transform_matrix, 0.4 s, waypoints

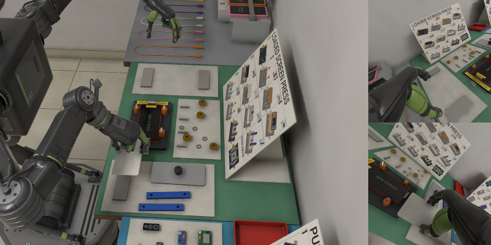R 412 -163 79, 1 0 -100, 100 0 1, 57, tips 15 12 125, 23 83 126, 6 86 125, -10 41 57, -21 41 51. L 467 301 154, -6 -32 -95, -98 19 0, 84, tips 15 3 124, 24 -96 125, 7 -96 126, -10 -40 66, -21 -39 60. Base. Camera 607 -861 934, -3 69 -73, 100 6 1
right matrix: 0.000 1.000 0.007 0.412 1.000 0.000 0.002 -0.163 0.002 0.007 -1.000 0.079; gripper: 0.057; thumb: 0.015 0.012 0.125; index: 0.023 0.083 0.126; middle: 0.006 0.086 0.125; ring: -0.010 0.041 0.057; little: -0.021 0.041 0.051
left matrix: -0.183 -0.981 -0.062 0.467 -0.929 0.193 -0.317 0.301 0.323 0.000 -0.947 0.154; gripper: 0.084; thumb: 0.015 0.003 0.124; index: 0.024 -0.096 0.125; middle: 0.007 -0.096 0.126; ring: -0.010 -0.040 0.066; little: -0.021 -0.039 0.060
base: 0.000 0.000 0.000

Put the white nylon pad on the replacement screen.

right matrix: 0.000 1.000 0.000 0.435 1.000 0.000 0.004 -0.059 0.004 0.000 -1.000 0.079; gripper: 0.042; thumb: 0.016 0.019 0.125; index: 0.023 0.084 0.126; middle: 0.006 0.081 0.125; ring: -0.010 0.043 0.056; little: -0.021 0.042 0.051
left matrix: -0.182 -0.981 -0.062 0.467 -0.929 0.193 -0.317 0.302 0.323 0.000 -0.946 0.154
